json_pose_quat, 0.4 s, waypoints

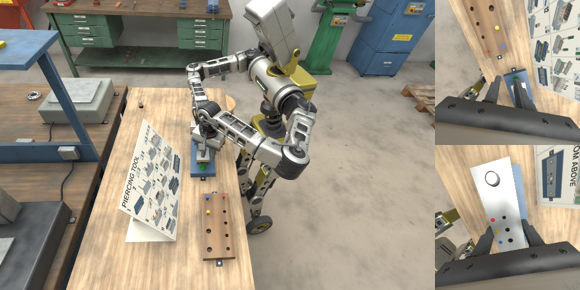R 386 30 120, 0 0 -100, 96 -26 0, 58. L 420 219 244, 0 1 -100, 70 -71 0, 29. Base. Camera 607 769 921, -26 -64 -73, -95 32 5
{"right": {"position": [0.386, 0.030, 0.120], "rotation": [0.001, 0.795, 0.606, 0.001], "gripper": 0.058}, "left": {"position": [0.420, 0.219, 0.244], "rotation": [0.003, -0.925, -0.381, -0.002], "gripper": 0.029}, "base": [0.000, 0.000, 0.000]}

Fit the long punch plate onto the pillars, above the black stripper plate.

{"right": {"position": [0.386, 0.030, 0.113], "gripper": 0.048}, "left": {"position": [0.419, 0.219, 0.244]}}
